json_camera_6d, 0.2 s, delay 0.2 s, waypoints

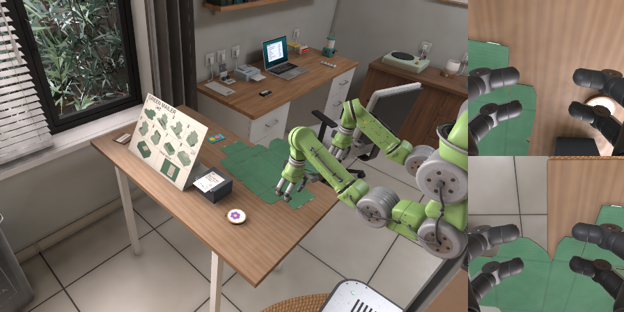R 447 21 1363, -7 79 61, -67 42 -62, 45, tips 18 -31 131, 18 31 131, -18 31 131, -18 -31 130. L 212 143 1180, -6 79 60, -67 42 -62, 46, tips 18 31 131, 18 -31 130, -18 -31 130, -18 31 131. Base. Camera 953, 7 -80 -60
{"right": {"position": [0.447, 0.021, 1.363], "rotation": [0.743, 0.447, -0.498, -0.666, 0.415, -0.620], "gripper": 0.045, "thumb": [0.018, -0.031, 0.131], "index": [0.018, 0.031, 0.131], "middle": [-0.018, 0.031, 0.131], "ring": [-0.018, -0.031, 0.130]}, "left": {"position": [0.212, 0.143, 1.180], "rotation": [0.743, 0.440, -0.504, -0.666, 0.419, -0.617], "gripper": 0.046, "thumb": [0.018, 0.031, 0.131], "index": [0.018, -0.031, 0.130], "middle": [-0.018, -0.031, 0.130], "ring": [-0.018, 0.031, 0.131]}, "base": [0.000, 0.000, 0.000]}

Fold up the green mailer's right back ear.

{"right": {"position": [0.436, 0.029, 1.370], "rotation": [0.823, 0.399, -0.405, -0.564, 0.485, -0.668], "gripper": 0.045, "thumb": [0.018, -0.031, 0.131], "index": [0.018, 0.031, 0.130], "middle": [-0.018, 0.031, 0.130], "ring": [-0.018, -0.030, 0.131]}, "left": {"position": [0.209, 0.139, 1.225], "rotation": [0.749, 0.431, -0.504, -0.661, 0.422, -0.620], "gripper": 0.038, "thumb": [0.018, 0.026, 0.131], "index": [0.018, -0.024, 0.130], "middle": [-0.018, -0.024, 0.130], "ring": [-0.018, 0.024, 0.131]}, "base": [0.000, 0.000, -0.001]}
